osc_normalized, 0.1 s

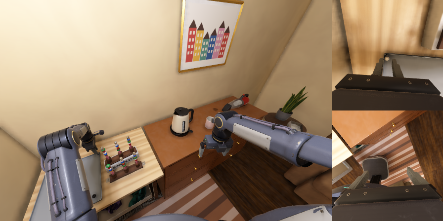R 364 -253 1063, 0 -1 -100, 0 -100 1, 110. L 558 481 852, 0 0 -100, -91 -41 0, 25. Base. Camera 60 -4 1567, 80 -4 -60, -5 -100 0

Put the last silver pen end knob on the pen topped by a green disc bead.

[0.000, 0.000, 0.000, 0.000, 0.000, 0.000, -1.00, 0.000, -0.002, -0.047, 0.014, 0.001, 0.013, 0.55, 0.000, 0.000, 0.000]
